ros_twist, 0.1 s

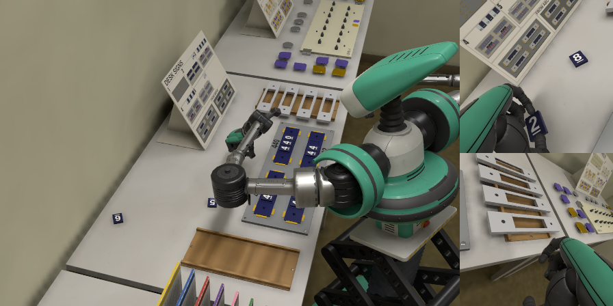R 426 -399 836, -1 -1 -100, 97 -25 -1, 37, tips 15 11 113, 15 82 114, 6 44 74, -10 40 66, -21 39 60. L 564 95 823, -4 -6 -100, -100 -5 4, 21, tips 17 -22 107, 17 -70 108, 7 -45 63, -10 -43 56, -22 -42 51. Base. Camera -510 1179 2023, 57 -54 -62, -69 -73 0

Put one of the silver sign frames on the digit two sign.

right_twist: {linear: {x: 0.000, y: 0.000, z: 0.000}, angular: {x: 0.00, y: 0.00, z: 0.00}}
right_gripper: {position: 0.037}
right_thumb: {thumb_x: 0.000, thumb_y: 0.000, thumb_z: 0.000}
right_index: {index_x: 0.000, index_y: 0.000, index_z: 0.000}
right_middle: {middle_x: 0.000, middle_y: 0.000, middle_z: 0.000}
right_ring: {ring_x: 0.000, ring_y: 0.000, ring_z: 0.000}
right_little: {little_x: 0.000, little_y: 0.000, little_z: 0.000}
left_twist: {linear: {x: -0.075, y: -0.286, z: 0.001}, angular: {x: -0.04, y: 0.05, z: -0.38}}
left_gripper: {position: 0.005}
left_thumb: {thumb_x: 0.000, thumb_y: 0.000, thumb_z: 0.000}
left_index: {index_x: 0.000, index_y: 0.000, index_z: 0.000}
left_middle: {middle_x: 0.000, middle_y: 0.000, middle_z: 0.000}
left_ring: {ring_x: 0.000, ring_y: 0.000, ring_z: 0.000}
left_little: {little_x: 0.000, little_y: 0.000, little_z: 0.000}
cmd_vel: {linear: {x: 0.000, y: 0.000}, angular: {z: 0.00}}
